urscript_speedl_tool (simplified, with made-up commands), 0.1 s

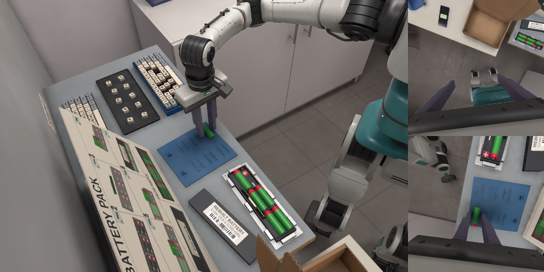R -49 694 601, 0 100 1, -83 0 -56, 30. L 470 393 268, 0 100 0, -85 0 52, 128. Base. Camera 719, -6 77 64, 100 8 0

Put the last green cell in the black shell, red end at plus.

right: speedl(in_tool([0.000, 0.003, 0.004, 0.00, 0.00, 0.00]), a=5)
right: rq_move(194)
left: speedl(in_tool([0.000, 0.000, 0.000, 0.00, 0.00, 0.00]), a=5)
left: rq_move(0)
set_base([0.000, 0.000, 0.00])
